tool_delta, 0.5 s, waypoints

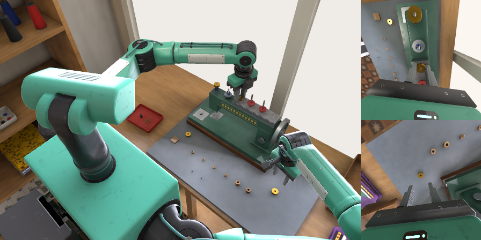R 306 930 497, 0 100 0, -54 0 84, 40. L 188 812 800, 0 100 0, 85 0 53, 23. Base. Camera 1068, -5 76 65, 100 6 0

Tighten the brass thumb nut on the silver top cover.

R499500498500500500500 L500500500500500630477 B500500500
